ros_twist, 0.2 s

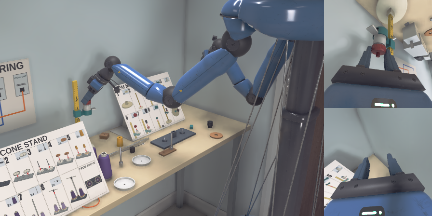R 559 -264 339, 67 -47 -57, -58 -82 0, 52. L 712 474 250, 49 36 -80, -57 82 2, 38. Base. Camera -643 1390 822, 64 -68 -36, -73 -69 1

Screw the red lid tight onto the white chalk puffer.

right_twist: {linear: {x: 0.000, y: 0.000, z: 0.000}, angular: {x: 0.00, y: 0.00, z: 0.00}}
right_gripper: {position: 0.052}
left_twist: {linear: {x: -0.001, y: 0.004, z: -0.001}, angular: {x: 0.00, y: 0.05, z: -1.69}}
left_gripper: {position: 0.028}
cmd_vel: {linear: {x: 0.000, y: 0.000}, angular: {z: 0.00}}
